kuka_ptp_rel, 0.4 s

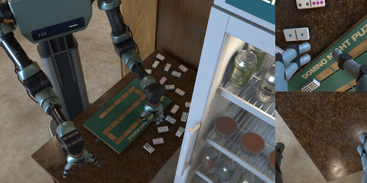R joints 33 -14 57 -12 -91 -82, 580 -108 110, 0 0 -100, 0 100 0, 126, tips 0 -75 146, 12 74 147, -12 74 147. L joints 8 9 86 9 -94 67, 459 298 60, -1 0 -100, -37 -93 0, 37, tips 0 28 145, 12 -26 147, -12 -26 147. Torso joints 823. Base. Camera 1235 -139 1398, -57 26 -78, 42 91 0

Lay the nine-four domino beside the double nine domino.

R: PTP_REL {A1 -0.09, A2 -0.01, A3 0.17, A4 -0.02, A5 -0.06, A6 -0.03}
L: PTP_REL {A1 12.77, A2 -7.08, A3 -16.56, A4 -7.39, A5 3.99, A6 26.21}
L: GRIP(37.4)
